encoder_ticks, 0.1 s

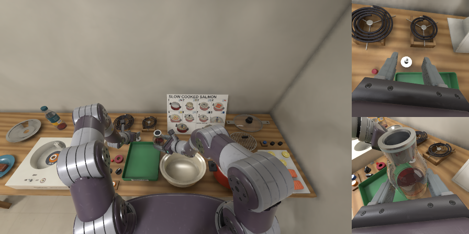R joints -22 22 82 59 137 49 14, 465 97 163, 48 74 -46, 84 -54 -1, 69. L joints 18 46 36 89 147 37 8, 556 276 119, 70 -11 -70, -15 -99 1, 56. Torso joints 877. Base. Head 0 49. Camera 23 2 890, 66 0 -75, 0 -100 0
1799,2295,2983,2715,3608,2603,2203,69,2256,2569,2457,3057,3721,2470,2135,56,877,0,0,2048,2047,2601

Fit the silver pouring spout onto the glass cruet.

1800,2294,2984,2715,3608,2606,2202,59,2256,2602,2467,3028,3747,2482,2115,56,877,0,0,2048,2047,2601
